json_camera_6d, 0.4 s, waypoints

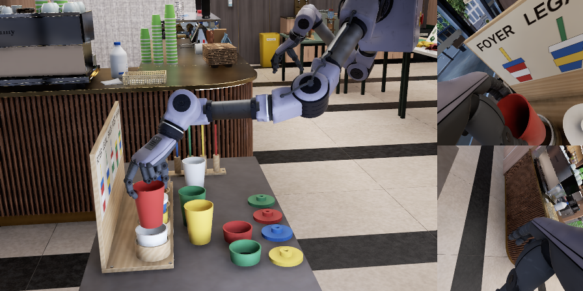R 286 -316 2102, 25 84 48, -86 -3 50, 96, tips 15 -12 123, 26 105 124, 5 106 125, -16 106 122, -40 102 103. L -173 106 1267, 2 95 30, 82 -19 54, 71, tips 15 -5 124, 24 -91 126, 5 -91 125, -12 -42 56, -28 -40 51. Base. Camera 670, -2 -95 -30
{"right": {"position": [0.286, -0.316, 2.102], "rotation": [-0.437, 0.544, -0.716, -0.863, -0.029, 0.504], "gripper": 0.096, "thumb": [0.015, -0.012, 0.123], "index": [0.026, 0.105, 0.124], "middle": [0.005, 0.106, 0.125], "ring": [-0.016, 0.106, 0.122], "little": [-0.040, 0.102, 0.103]}, "left": {"position": [-0.173, 0.106, 1.267], "rotation": [-0.577, -0.233, 0.783, 0.816, -0.194, 0.544], "gripper": 0.071, "thumb": [0.015, -0.005, 0.124], "index": [0.024, -0.091, 0.126], "middle": [0.005, -0.091, 0.125], "ring": [-0.012, -0.042, 0.056], "little": [-0.028, -0.040, 0.051]}, "base": [0.000, 0.000, 0.000]}

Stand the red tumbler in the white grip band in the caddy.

{"right": {"position": [0.286, -0.316, 2.102], "rotation": [-0.437, 0.543, -0.717, -0.863, -0.028, 0.505], "gripper": 0.096, "thumb": [0.015, -0.012, 0.123], "index": [0.026, 0.105, 0.124], "middle": [0.005, 0.106, 0.125], "ring": [-0.016, 0.106, 0.122], "little": [-0.040, 0.102, 0.103]}, "left": {"position": [-0.172, 0.137, 1.277], "rotation": [-0.578, -0.233, 0.782, 0.816, -0.191, 0.546], "gripper": 0.056, "thumb": [0.016, -0.015, 0.124], "index": [0.025, -0.085, 0.126], "middle": [0.005, -0.084, 0.125], "ring": [-0.012, -0.042, 0.056], "little": [-0.027, -0.040, 0.051]}, "base": [0.000, 0.000, 0.000]}
